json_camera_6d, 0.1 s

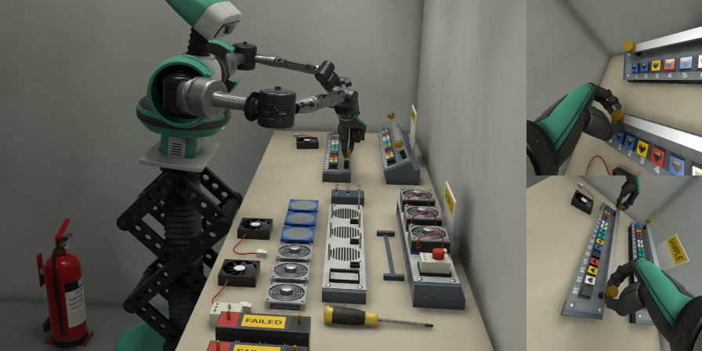R 262 -77 2042, 1 95 32, 38 -30 88, 23, tips 15 28 124, 24 63 125, 8 68 126, -10 43 56, -22 42 51. L 314 -200 2421, 1 95 31, -81 18 -55, 22, tips 15 -27 124, 26 -66 125, 5 -63 125, -10 -43 56, -22 -42 51. Base. Camera 1509, -1 -95 -31
{"right": {"position": [0.262, -0.077, 2.042], "rotation": [-0.927, -0.108, 0.359, 0.375, -0.297, 0.878], "gripper": 0.023, "thumb": [0.015, 0.028, 0.124], "index": [0.024, 0.063, 0.125], "middle": [0.008, 0.068, 0.126], "ring": [-0.010, 0.043, 0.056], "little": [-0.022, 0.042, 0.051]}, "left": {"position": [0.314, -0.200, 2.421], "rotation": [0.584, 0.247, -0.773, -0.812, 0.185, -0.554], "gripper": 0.022, "thumb": [0.015, -0.027, 0.124], "index": [0.026, -0.066, 0.125], "middle": [0.005, -0.063, 0.125], "ring": [-0.010, -0.043, 0.056], "little": [-0.022, -0.042, 0.051]}, "base": [0.000, 0.000, 0.000]}

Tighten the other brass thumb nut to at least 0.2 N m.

{"right": {"position": [0.262, -0.076, 2.042], "rotation": [-0.927, -0.108, 0.360, 0.376, -0.296, 0.878], "gripper": 0.040, "thumb": [0.015, 0.019, 0.124], "index": [0.024, 0.075, 0.125], "middle": [0.007, 0.074, 0.125], "ring": [-0.010, 0.040, 0.060], "little": [-0.022, 0.041, 0.054]}, "left": {"position": [0.314, -0.200, 2.421], "rotation": [0.584, 0.247, -0.774, -0.812, 0.185, -0.554], "gripper": 0.040, "thumb": [0.015, -0.019, 0.124], "index": [0.024, -0.074, 0.125], "middle": [0.006, -0.075, 0.125], "ring": [-0.010, -0.042, 0.060], "little": [-0.021, -0.039, 0.055]}, "base": [0.000, 0.000, 0.000]}
